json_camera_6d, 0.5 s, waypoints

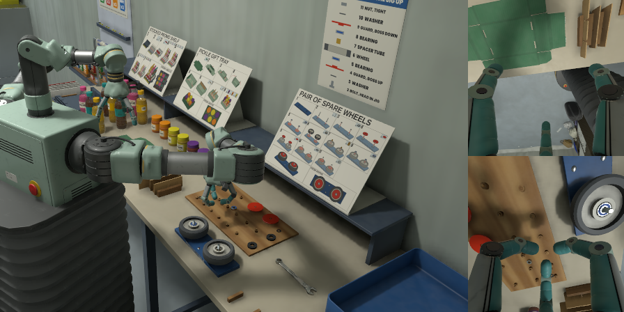R -60 161 1532, -5 89 46, -98 -14 16, 26, tips 0 -21 132, 19 10 132, -18 11 132. L -448 -152 1722, -4 89 46, 84 28 -46, 142, tips 0 82 147, 71 -41 147, -71 -41 147. Base. Camera 923, 4 -89 -46
{"right": {"position": [-0.060, 0.161, 1.532], "rotation": [-0.210, 0.442, -0.872, -0.976, -0.140, 0.165], "gripper": 0.026, "thumb": [0.000, -0.021, 0.132], "index": [0.019, 0.010, 0.132], "middle": [-0.018, 0.011, 0.132]}, "left": {"position": [-0.448, -0.152, 1.722], "rotation": [0.539, -0.365, 0.759, 0.841, 0.280, -0.463], "gripper": 0.142, "thumb": [0.000, 0.082, 0.147], "index": [0.071, -0.041, 0.147], "middle": [-0.071, -0.041, 0.147]}, "base": [0.000, 0.000, 0.000]}

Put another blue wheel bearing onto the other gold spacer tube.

{"right": {"position": [-0.002, 0.160, 1.612], "rotation": [-0.266, 0.438, -0.859, -0.963, -0.160, 0.216], "gripper": 0.027, "thumb": [0.000, -0.020, 0.132], "index": [0.019, 0.011, 0.132], "middle": [-0.019, 0.011, 0.132]}, "left": {"position": [-0.448, -0.152, 1.722], "rotation": [0.539, -0.365, 0.759, 0.841, 0.280, -0.463], "gripper": 0.142, "thumb": [0.000, 0.082, 0.147], "index": [0.071, -0.041, 0.147], "middle": [-0.071, -0.041, 0.147]}, "base": [0.000, 0.000, 0.000]}
